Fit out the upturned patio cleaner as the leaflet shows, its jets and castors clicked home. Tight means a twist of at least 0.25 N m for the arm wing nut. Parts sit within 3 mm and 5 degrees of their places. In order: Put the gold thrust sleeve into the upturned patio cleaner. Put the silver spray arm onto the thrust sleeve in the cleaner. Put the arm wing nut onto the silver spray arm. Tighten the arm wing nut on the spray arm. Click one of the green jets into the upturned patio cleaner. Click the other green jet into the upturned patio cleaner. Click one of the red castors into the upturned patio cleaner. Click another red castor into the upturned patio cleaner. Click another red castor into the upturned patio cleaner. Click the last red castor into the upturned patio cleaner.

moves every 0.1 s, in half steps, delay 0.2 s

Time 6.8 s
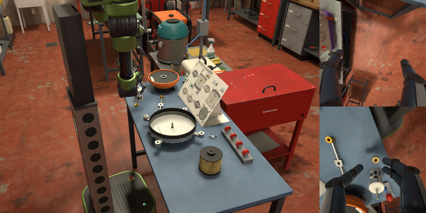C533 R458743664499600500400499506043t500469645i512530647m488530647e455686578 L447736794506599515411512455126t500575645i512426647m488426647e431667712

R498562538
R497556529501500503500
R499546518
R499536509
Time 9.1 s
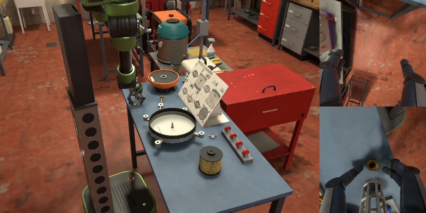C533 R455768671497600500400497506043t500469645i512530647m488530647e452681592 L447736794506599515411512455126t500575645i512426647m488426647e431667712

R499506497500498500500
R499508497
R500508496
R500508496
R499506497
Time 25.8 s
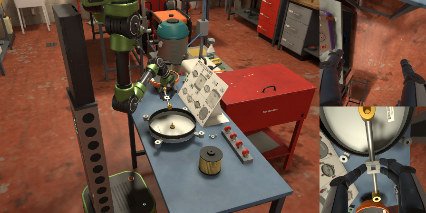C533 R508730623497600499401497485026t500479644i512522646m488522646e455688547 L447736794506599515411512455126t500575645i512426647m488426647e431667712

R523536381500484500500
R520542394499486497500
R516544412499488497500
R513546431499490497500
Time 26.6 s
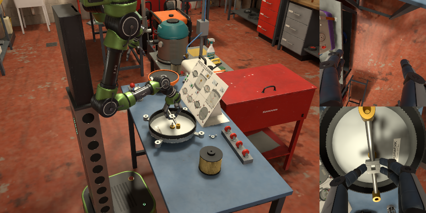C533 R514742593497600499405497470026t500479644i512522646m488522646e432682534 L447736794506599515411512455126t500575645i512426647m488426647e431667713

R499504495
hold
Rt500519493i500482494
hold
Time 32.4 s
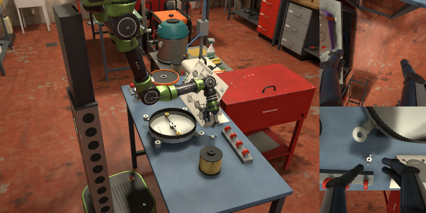C533 R569749582499600503462496592041t500470645i512529646m488528646e481685564 L447736794506599515411512455126t500575645i512426647m488426647e431667712

R512542495500510500500
R504528498
hold
hold
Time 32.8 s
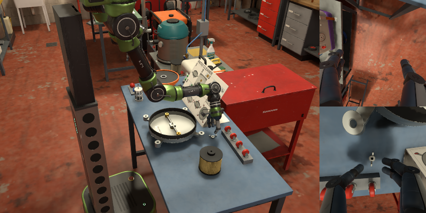C533 R573757582499600503472497596041t500470645i512529646m488528646e489683567 L447736794506599515411512455126t500575645i512426647m488426647e431667712

hold
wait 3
R498514496t500501500i500499500
R499530495t500508498i500494499m500494499
R499546495t500502500i500498500m500499500
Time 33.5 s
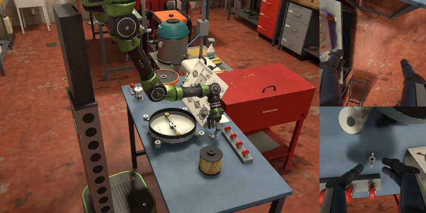C533 R573758582499600503473497596041t500470645i512529646m488528646e490682567 L447736794506599515411512455126t500575645i512426647m488426647e431667712

R500552496t500509498i500492499m500493499
R498548496t500499501i500499500m500499501
R498538496t500504500i500496500m500496500
R498524496t500497502i500502501m500502501
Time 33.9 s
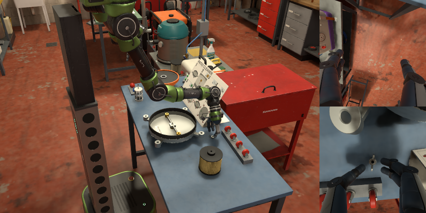C533 R573764581499600503473497596033t500475644i512525646m488525646e492682568 L447736794506599515411512455126t500575645i512426647m488426647e431667712

hold
Rt500497501
Rm500501500
hold
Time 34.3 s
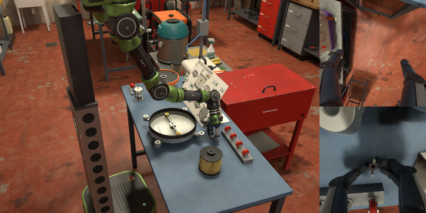C533 R573769581499600503473497596031t500476645i512524647m488524646e494681568 L447736794506599515411512455126t500575645i512426647m488426647e431667712

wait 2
R498500499t500506500i500495500m500495500
R500502500501498498500
Ri500494500
Rt500506500i500494500m500495500
R499502497t500506500i500494500m500495500
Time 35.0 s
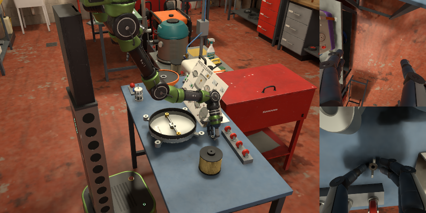C533 R573770581499600503472497596027t500478646i512522647m488522646e494681568 L447736794506599515411512455126t500575645i512426647m488426647e431667712

Rt500506500i500494500
Rt500506500i500494500m500495500
Rt500501500i500499500m500495500
Rm500495500
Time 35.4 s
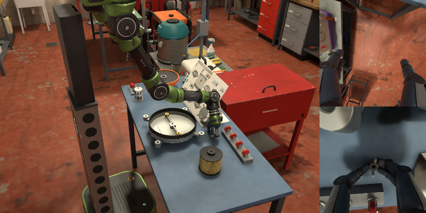C533 R573770581500600503472497596015t500484646i512516647m488517646e493681568 L447736794506599515411512455126t500575645i512426647m488426647e431667712

Rt500505498i500495498m500498499
Rt500511495i500490496m500495497
Rt500517493i500487495m500491496
Rt500512495i500490496m500493497
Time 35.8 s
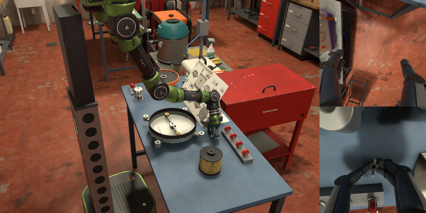C533 R573770581500600503472497596013t500485646i512515647m488514647e493681568 L447736794506599515411512455126t500575645i512426647m488426647e431667712

hold
R498488499t500510496
R497470498
R492444498
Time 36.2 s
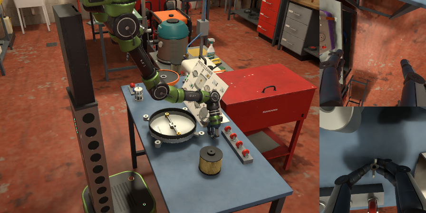C533 R574770581500600503472497596010t500487645i512514647m488514646e493681568 L447736794506599515411512455126t500575645i512426647m488426647e431667712

R485422498
R469406501500498500500
R453396505500496500500t500512495i500489496m500492497
R432396509500492500500t500513495i500487496m500491497
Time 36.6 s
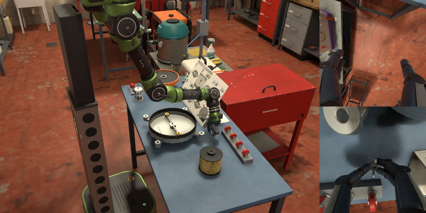C533 R573763581500600503472497596010t500487645i512514647m488515646e490682567 L447736794506599515411512455126t500575645i512426647m488426647e431667712

R414404512499490502500t500514494i500486495m500489496
R400418513499488502500
R387432515499488502500
R380448516500488500500m500490496
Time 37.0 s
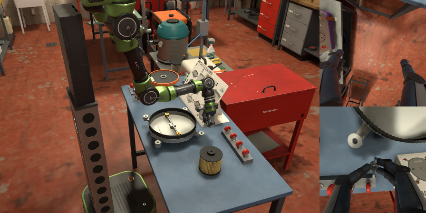C533 R564747583500600503469497595010t500487645i512514647m488514646e479686564 L447736794506599515411512455126t500575645i512426647m488426647e431667712

R374462517500486500500
R372476518500486500500
R370490517501486503500
R377502516501486503500
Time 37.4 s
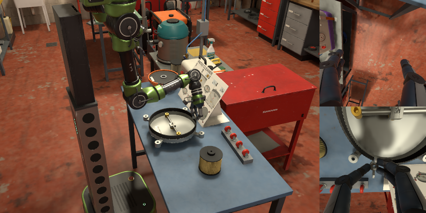C533 R546738586501600502462498593010t500487645i512514647m488514646e464688558 L447736794506599515411512455126t500575645i512426647m488426647e431667712

R387514515501488503500
R405526512500490500500
R423534508500492500500
R444538504502494501500
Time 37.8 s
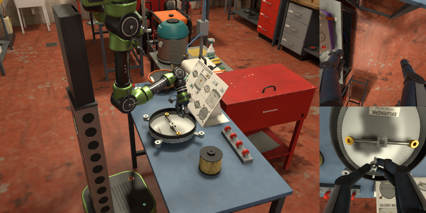C533 R526737589500600502455498589010t500487645i512514647m488514646e451688549 L447736794506599515411512455126t500575645i512426647m488426647e431667712

R464536502t500509497i500489496m500493498
R481528501
R491518499500498500500
Rt500510496i500490496
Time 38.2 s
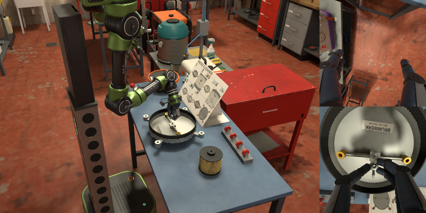C533 R516742591500600502452498588010t500487645i512514647m488514646e447687543 L447736794506599515411512455126t500575645i512426647m488426647e431667712

hold
hold
hold
hold
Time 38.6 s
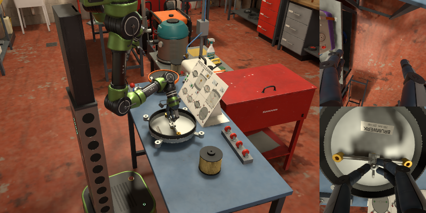C533 R515745591500600502451498587011t500487645i512514647m488514646e446687542 L447736794506599515411512455126t500575645i512426647m488426647e431667712

hold
R499502497
R498506499499500502500
R500510500
R500514500
R499514497
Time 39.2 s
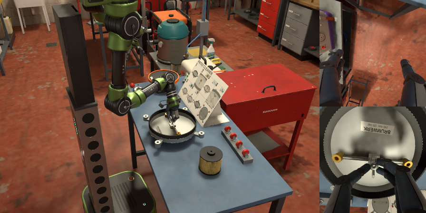C533 R515745591500600502451498587011t500487645i512514647m488514646e446687543 L447736794506599515411512455126t500575645i512426647m488426647e431667712

R499516497
R499514497
R499516497
R499514497
